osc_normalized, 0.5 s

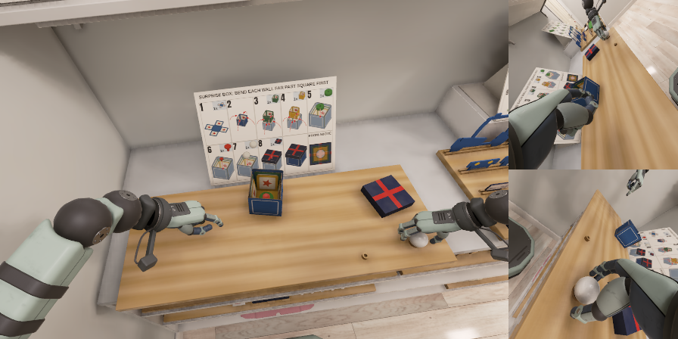R 387 -294 47, 0 -1 -100, 35 94 -1, 60, tips 13 3 104, 20 75 105, 5 75 105, -8 34 55. L 431 258 163, 0 0 -100, -42 91 0, 0, tips 28 -66 79, 24 -92 102, 4 -33 53, -8 -32 49. Base. Camera 165 133 715, 61 -4 -79, -12 -99 -5

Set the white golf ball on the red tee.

[0.000, 0.001, -0.008, 0.000, 0.000, 0.000, 0.15, 0.000, 0.085, 0.000, 0.000, -0.089, 0.000, 0.000, -0.084, 0.000, 0.000, 0.000, 0.000, 0.000, 0.000, 0.000, 0.000, 0.000, 0.000, 1.00, 0.000, 0.000, 0.000, 0.000, 0.000, 0.000, 0.000, 0.000, 0.000, 0.000, 0.000, 0.000, 0.000, 0.000, 0.000]
